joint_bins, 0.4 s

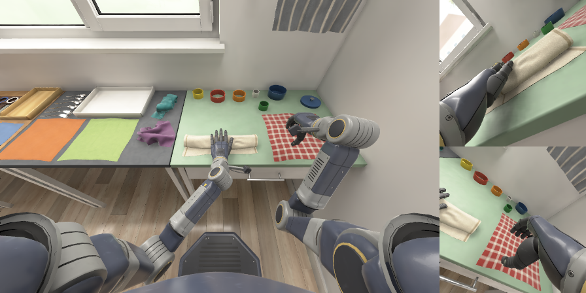R joints 11 29 8 121 11 -103 -12, 483 -274 962, 21 0 -98, 98 0 21, 60, tips 15 9 124, 21 84 126, 4 84 125, -13 85 122, -28 87 109. L joints -40 10 0 88 -51 -50 58, 530 -17 781, 49 0 -87, -87 -1 -49, 30, tips 55 -103 75, 27 -144 96, 4 -153 102, -18 -145 98, -40 -123 85. Torso joints 526. Base. Head 0 53. Camera 107 -1 1379, 61 0 -80, 0 -100 0

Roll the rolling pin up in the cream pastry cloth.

128 128 128 128 128 128 128 158 128 128 128 128 128 128 128 128 128 128 128 128 128 128 128 124 121 125 134 124 123 134 80 128 127 127 128 128 128 128 128 128 128 128 128 128 128 128 128 128 128 128 128 128
